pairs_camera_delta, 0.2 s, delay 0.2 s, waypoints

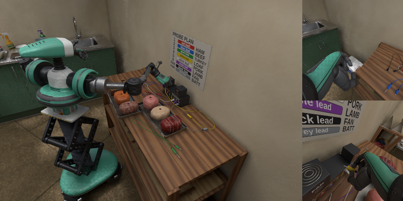R 141 -114 1487, 31 67 67, 74 27 -61, 1, tips 19 35 106, 19 57 107, 6 46 62, -10 44 56, -22 42 51. L -613 -398 1724, 59 69 41, -4 54 -84, 11, tips 17 -28 106, 17 -66 108, 6 -44 74, -10 -40 66, -21 -39 60. Base. Camera 905, 0 -82 -57

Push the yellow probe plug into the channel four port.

R: position x=-20 y=+44 z=+7 rotation rx=-2.1 ry=+16.5 rz=+7.9 grip=+1 thumb thumb_x=+2 thumb_y=+16 thumb_z=-9 index index_x=+3 index_y=-14 index_z=-10 middle middle_x=+0 middle_y=+0 middle_z=+0 ring ring_x=+0 ring_y=+0 ring_z=+0 little little_x=+0 little_y=+0 little_z=+0 | L: position x=+1 y=+0 z=+0 rotation rx=+0.2 ry=-0.1 rz=-0.4 grip=+1 thumb thumb_x=-1 thumb_y=+0 thumb_z=+0 index index_x=+0 index_y=+1 index_z=+0 middle middle_x=-1 middle_y=+0 middle_z=+0 ring ring_x=+0 ring_y=+0 ring_z=+0 little little_x=+0 little_y=-1 little_z=+0 | base forward=+0 left=+0 turn_left=+0.0
